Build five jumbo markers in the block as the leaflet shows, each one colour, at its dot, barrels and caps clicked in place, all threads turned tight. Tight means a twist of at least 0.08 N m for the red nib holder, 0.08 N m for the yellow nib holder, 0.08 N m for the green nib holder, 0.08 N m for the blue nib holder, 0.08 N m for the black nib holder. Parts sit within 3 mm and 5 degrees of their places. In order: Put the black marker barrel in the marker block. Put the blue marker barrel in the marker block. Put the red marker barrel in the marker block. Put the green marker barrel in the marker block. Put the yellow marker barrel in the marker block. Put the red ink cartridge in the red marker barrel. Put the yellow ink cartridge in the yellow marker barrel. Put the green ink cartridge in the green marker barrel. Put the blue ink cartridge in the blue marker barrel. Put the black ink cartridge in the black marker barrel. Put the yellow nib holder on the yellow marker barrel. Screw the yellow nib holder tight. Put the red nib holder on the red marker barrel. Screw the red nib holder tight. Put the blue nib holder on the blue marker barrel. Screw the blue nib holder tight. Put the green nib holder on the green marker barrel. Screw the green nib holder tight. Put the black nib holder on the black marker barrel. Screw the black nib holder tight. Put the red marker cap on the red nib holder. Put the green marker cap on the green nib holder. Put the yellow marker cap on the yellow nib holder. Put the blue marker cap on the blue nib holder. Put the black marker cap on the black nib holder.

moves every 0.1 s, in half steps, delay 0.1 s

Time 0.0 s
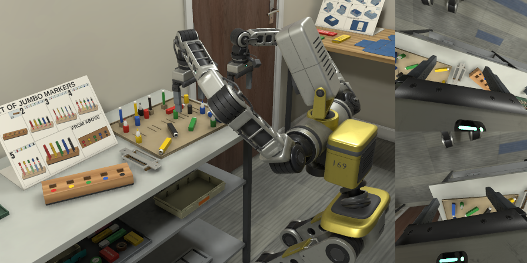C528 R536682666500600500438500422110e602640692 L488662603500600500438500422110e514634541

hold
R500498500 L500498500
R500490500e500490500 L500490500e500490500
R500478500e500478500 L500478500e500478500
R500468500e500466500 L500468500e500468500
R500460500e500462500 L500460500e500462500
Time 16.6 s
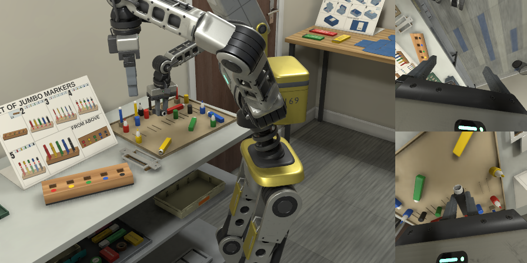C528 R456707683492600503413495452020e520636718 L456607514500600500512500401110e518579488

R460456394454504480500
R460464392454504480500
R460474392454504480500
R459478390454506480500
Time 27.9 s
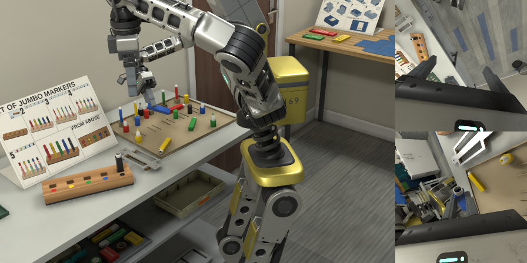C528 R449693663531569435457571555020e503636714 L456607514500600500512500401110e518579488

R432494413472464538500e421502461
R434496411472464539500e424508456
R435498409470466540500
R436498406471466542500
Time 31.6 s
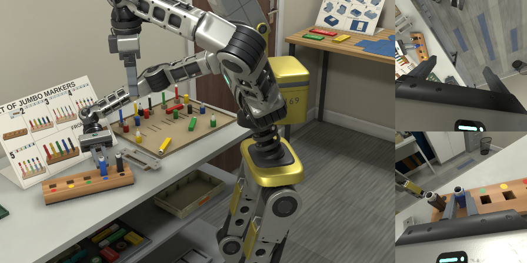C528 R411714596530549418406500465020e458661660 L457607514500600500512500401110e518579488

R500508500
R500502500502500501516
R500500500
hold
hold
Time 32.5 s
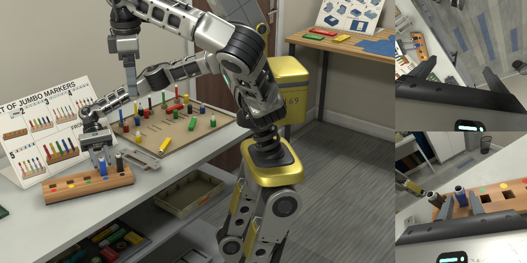C528 R410713598530550419406500465036e458660662 L456607513500600500512500401110e518579488

R526482599517508492503
R538488608522512491500
R544492609526516490500
R546494606528518489500e552454590
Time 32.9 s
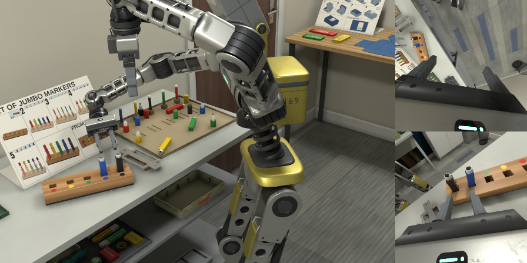C528 R414709617527557423404507472039e464653681 L456607514500600500512500401110e518579488

R546496606528520489500e556454579
R546498606526520490500e557460569
R548498606526520490500
R548498606529520491500
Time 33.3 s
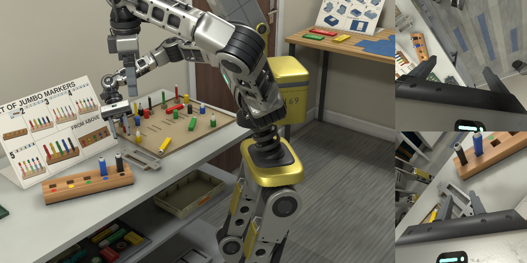C528 R424708640521570432402519489039e477644699 L456607514500600500512500401110e518579488

R548498606529522491500
R550498605527522493500
R550498607525522494500
R550500607525524494500
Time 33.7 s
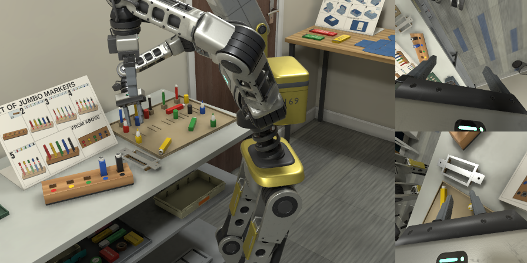C528 R435707663515582445404525509039e492639710 L456607514500600500512500401110e518579488

R550500605526526496500
R548500606524526498500
R550500607524526498500
R550502607524526498500
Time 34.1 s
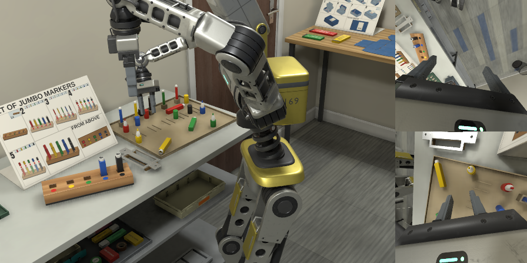C528 R445707686508591459408523532039e509636716 L456607514500600500512500401110e518579488

R550502605524526498500
R550502605523526501500
R550502605523528503500
R550506607521528503500e558498501
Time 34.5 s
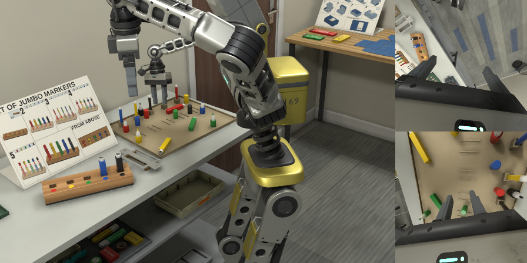C528 R456707709502596474417516553039e524635718 L456607514500600500512500401110e518579488

R550508605521528503500e553500498
R547512604519524504500e545500498
R545516594515520505500
R533524570509514504500
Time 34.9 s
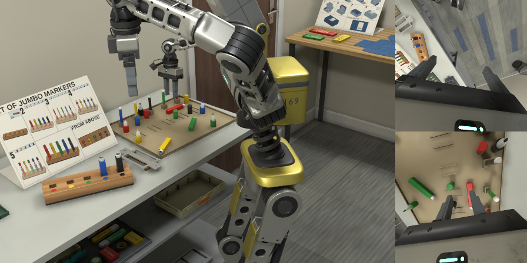C528 R467709732496599489429505570039e535634717 L456607514500600500512500401110e518579488

R520526542504506501500
R509518519
R503506505502500500500
hold
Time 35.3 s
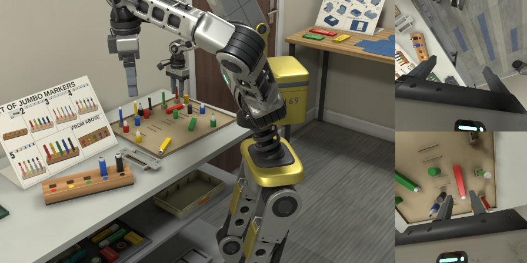C528 R472714742494600493433501575039e537634717 L456607514500600500512500401110e518579488

hold
R497520497
R495540495500502500500
R495552495
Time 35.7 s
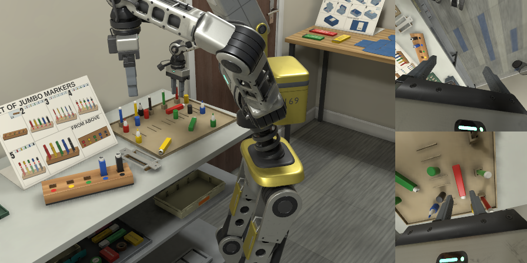C528 R472715742493600494433500575039e537634717 L456607514500600500512500401110e518579488

R495554495
R497548497
R498540499
R498530499
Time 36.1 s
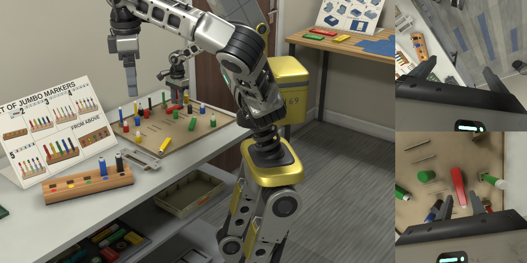C528 R471726741494600494434500575039e531635718 L456607514500600500512500401110e518579488

R498520499
R500510498
hold
hold
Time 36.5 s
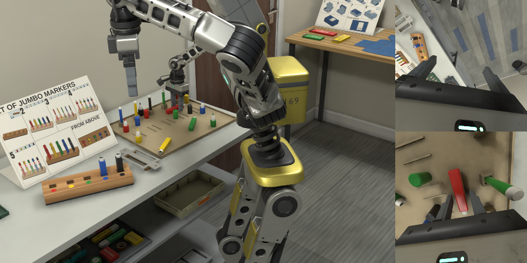C528 R470731741494600494434500575039e528635718 L456607514500600500512500401110e518579488

R500500500500500500461
hold
hold
hold
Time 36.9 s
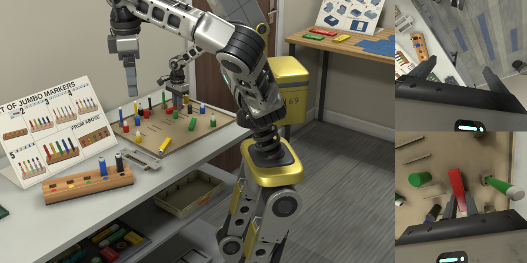C528 R471731741494600494434500575020e528635718 L456607514500600500512500401110e518579488

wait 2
R500470498
R494440493e534498496
R482422476e538500497
R466420453500498500500
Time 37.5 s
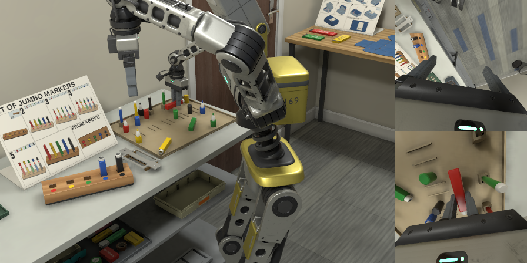C528 R470723740493600494434500575020e531635718 L456607514500600500512500401110e518579488

R453430433500496500500
R446446420500496498500
R440460412500496498500
R437470408500494500500
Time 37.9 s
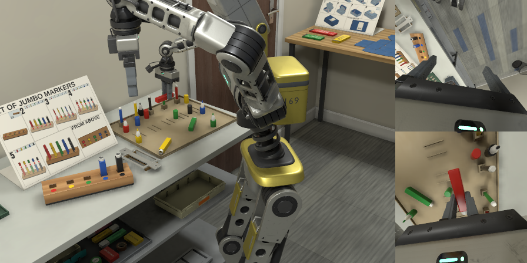C528 R459709725494600495432500574020e533634718 L456607514500600500512500401110e518579488

R435478407
R435484407498496500500
R435488407498496500500
R436492406500494500500
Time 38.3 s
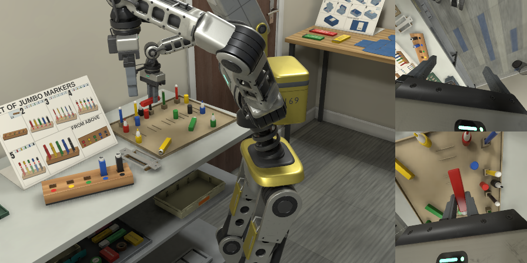C528 R446704705494600494430500571020e521635718 L456607514500600500512500401110e518579488

R435494407500494500500
R435496407
R435500407498496500500
R436504406e412500466
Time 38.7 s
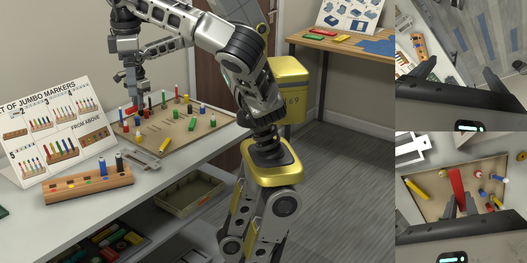C528 R432703685495600494428500569020e503636714 L456607514500600500512500401110e518579488

R436508406500496502500
R435508407500494502500
R435514407
R435518409500496500500
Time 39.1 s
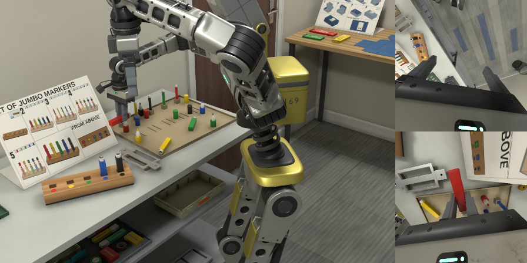C528 R418705665495600493425500566020e484637705 L456607514500600500512500401110e518579488

R437526410500496500500
R439532410499494502500
R440542413
R444554421500496502500
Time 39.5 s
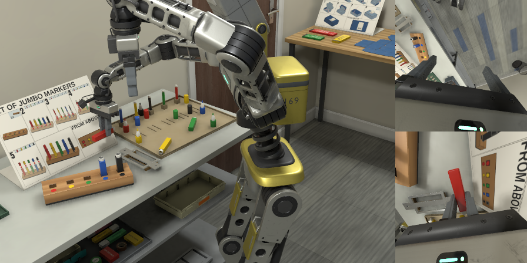C528 R404711645495600493423501564020e468640690 L456607514500600500512500401110e518579488

R454572437
R467582455500496502500
R482574476
R492556492
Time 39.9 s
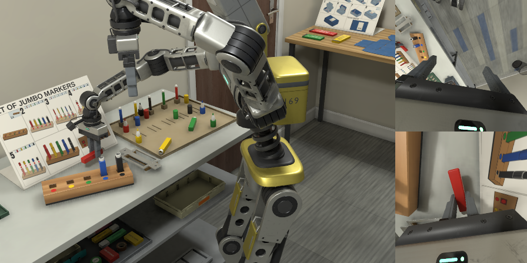C528 R396726632495600493421500562020e459649672 L456607514500600500512500401110e518579488

R499532502
R500514502500500500519
hold
hold
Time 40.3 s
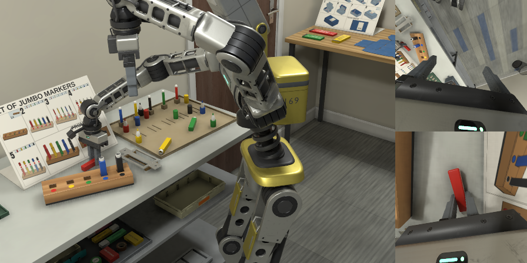C528 R395732632495600493421500562034e458653668 L456607514500600500512500401110e518579488

hold
R500498502497500503500
R503496505482500512500
R506492509467500524500e539496585
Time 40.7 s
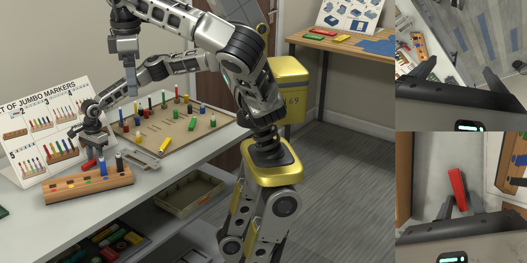C528 R395732632493599491421500562039e458653669 L456607513500600500512500401110e518579488

R507492513460500532500
R509492510458500533500
R508494508456500533500
R508496506456500533500
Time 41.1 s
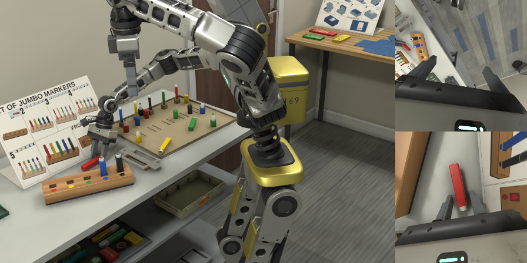C528 R397731634471589463421500562039e468654686 L456607514500600500512500401110e518579488

R508500508458500533500
R507502511462500530500
R502502510476500520500
R501502504492500508461
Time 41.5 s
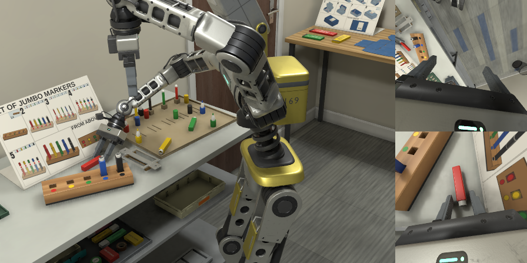C528 R399731636454566441421501562039e481662696 L456607514500600500512500401110e518579488

hold
R502500500500500500500
hold
R500500500
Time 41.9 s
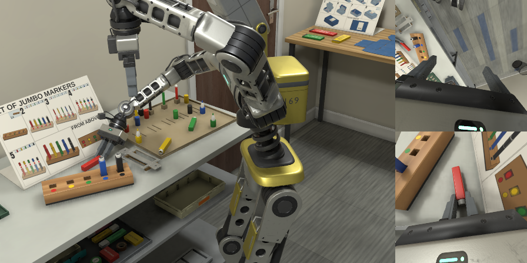C528 R398730636453564440421500562020e483664697 L456607514500600500512500401110e518579488

hold
hold
hold
R500474500502498501500
R500448498506494507500
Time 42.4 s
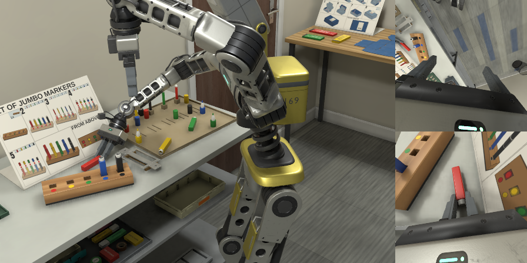C528 R398730636453564440421500562020e483664697 L456607514500600500512500401110e518579488

R497432495519482518500
R493430489532470529500
R488434482537464536500
R486442475540464538500
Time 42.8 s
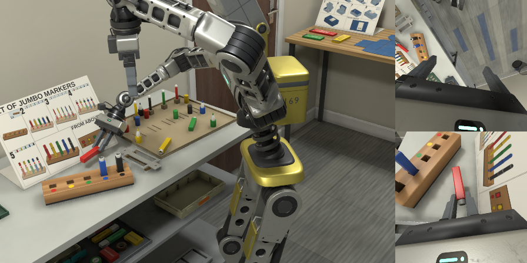C528 R398718635451566443416482550020e483656700 L456607514500600500512500401110e518579488

R484450469539462536500
R481454465541462533500
R478458460541462533500
R477462456541462533500
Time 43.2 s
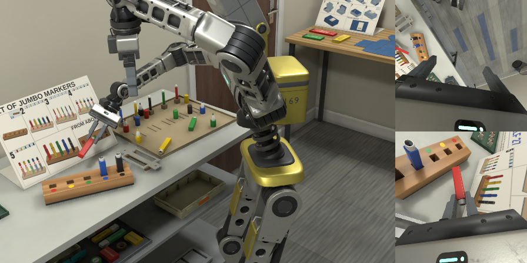C528 R394707629449569449416449516020e479651699 L456607514500600500512500401110e518579488

R477468454542460531500
R474472453542460531500
R474474451542460529500
R473478449544460529500e458478454
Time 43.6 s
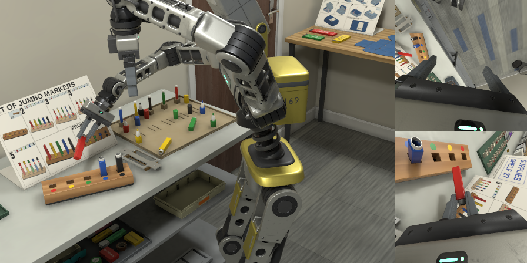C528 R389699619446571455432432473020e471648692 L456607514500600500512500401110e518579488

R473482449543460527500e460472452
R473484449543460527500e460480446
R473486447545460524500e463484441
R473488447545458524500e465478439
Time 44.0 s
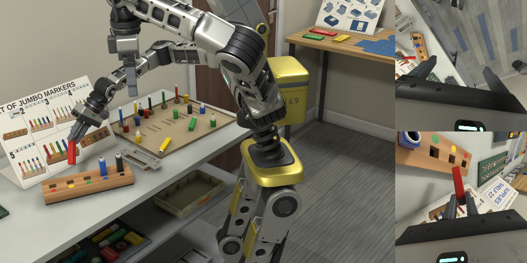C528 R383695608443573462460436435020e463643682 L456607514500600500512500401110e518579488

R471490447544458522500e468478436
R473494447544458522500
R472496445546458520500
R472498445546458520500
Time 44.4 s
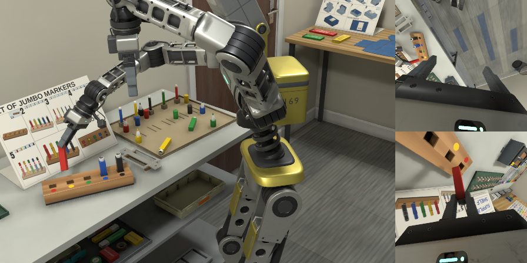C528 R377693597442575469494458409020e456639668 L456607514500600500512500401110e518579488

R472504443545458518500
R472512445543460516500
R480524458531472511500
R488530474516484506500
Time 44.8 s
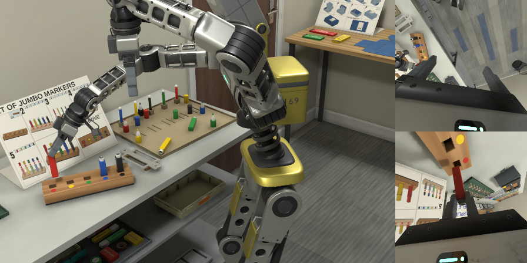C528 R371694585440576477527492404020e452638650 L456607514500600500512500401110e518579488

R494522491
hold
R500500500500500500500
hold
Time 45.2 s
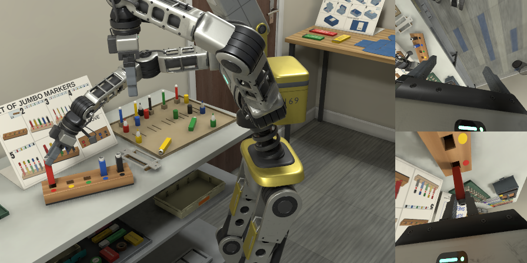C528 R369698582439576478534500406020e452640644 L456607514500600500512500401110e518579488

R500502500
R498508500
R498518500
R500522500
R500520500
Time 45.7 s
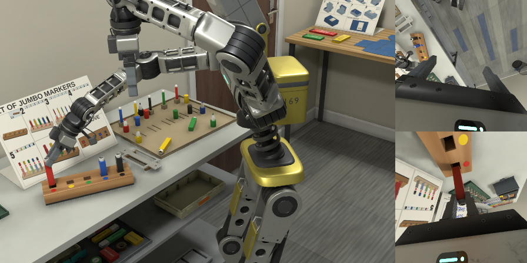C528 R369700582440577478534500406020e452641644 L456607514500600500512500401110e518579488

R500524500
R500530500
R500532500
R500534500
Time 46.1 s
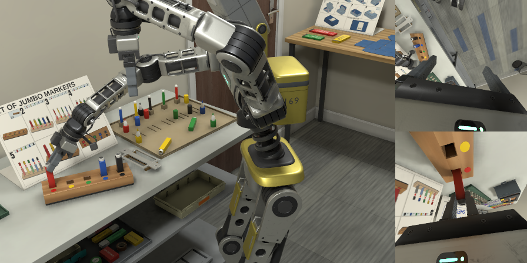C528 R369705582439576478534500406020e452644643 L456607514500600500512500401110e518579488

R500532500
R500534500
R500526500
R500518500
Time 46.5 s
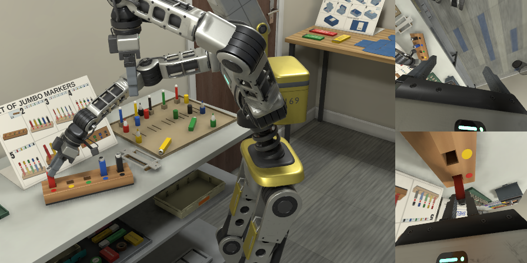C528 R369710582439576478534500406020e452647641 L456607514500600500512500401110e518579488

hold
hold
hold
R500508500
R500502500501500498516
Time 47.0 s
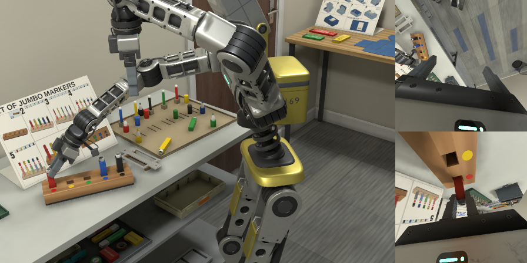C528 R369710582439576478534500406020e453647641 L457607514500600500512500401110e518579488

hold
hold
hold
R502496501
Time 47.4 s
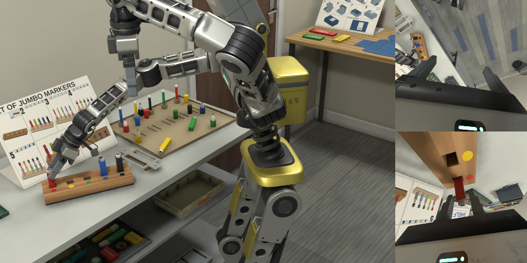C528 R369711582440577478534500406036e452647641 L456607514500600500512500401110e518579488

R519480510
R538464522498502500500
R556464546491508496500
R570478570485514489503
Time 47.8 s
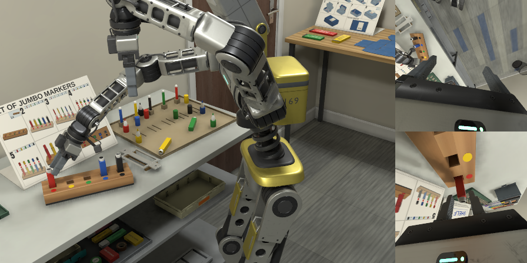C528 R373707584439576478534500406036e452643648 L456607513500600500512500401110e518579488

R577488582478520485500
R580494584473526482500
R578498586470530478500
R578500586472532476500
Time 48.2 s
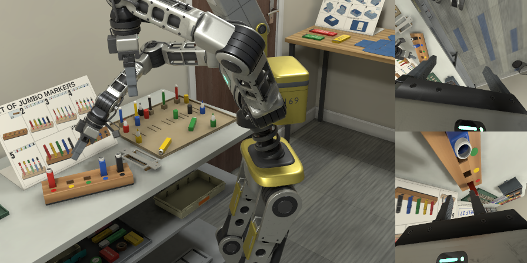C528 R389703600443578475519483403039e457639672 L456607514500600500512500401110e518579488

R578500586472532476500
R578502586472532476500
R576502587473532474500
R576504587473532474500
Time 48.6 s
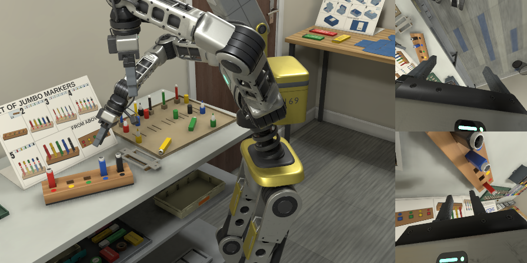C528 R406703618450582470492462408039e471640693 L456607514500600500512500401110e518579488

R576504587476532475500
R577504589476532475500
R578504586477532473500
R576504587477532473500
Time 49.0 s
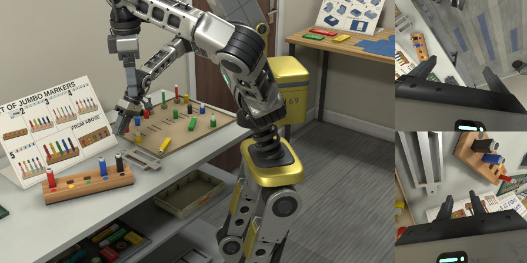C528 R422704636458584466464450421039e490639709 L456607514500600500512500401110e518579488

R576504587479534472500
R576506587481534472500
R576506587481532472500
R576506587481534472500
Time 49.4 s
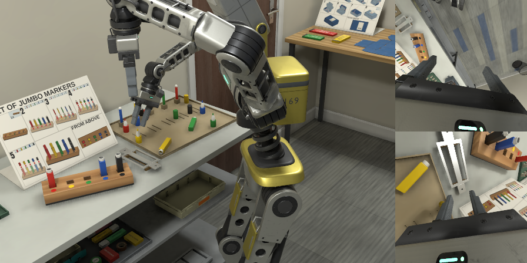C528 R438704655466586462436449442039e513636717 L456607514500600500512500401110e518579488

R576508587483534471500e596488504
R576508587485534471500e585494496
R574506587484532469500e576494492
R576508585484532469500e569490490
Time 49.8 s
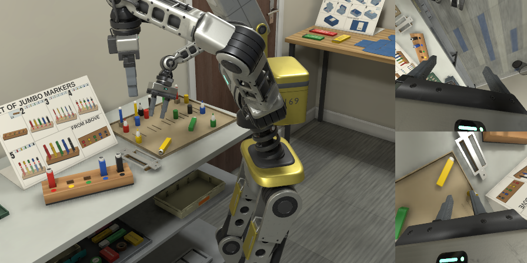C528 R455706674474587458415459467039e533633718 L456607514500600500512500401110e518579488

R576510585487534470500e563490487
R576510585489534470500
R576512587488534468500
R576514585490532467500
